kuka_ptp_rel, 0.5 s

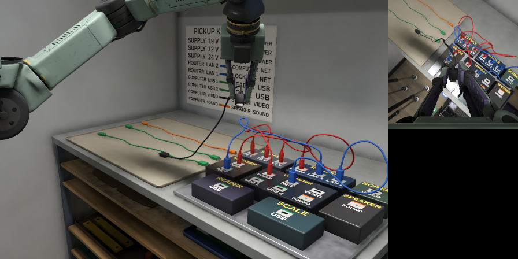R joints 2 124 88 85 78 111 -125, 640 -326 1066, 34 30 -89, 65 -76 -1, 20. Torso joints 615. Base. Camera 36 -839 1207, 65 71 -28, 74 -67 -1

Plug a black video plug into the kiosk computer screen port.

PTP_REL {A1 11.49, A2 -0.41, A3 8.27, A4 -3.73, A5 11.89, A6 -3.22, A7 9.54}
GRIP(10.5)
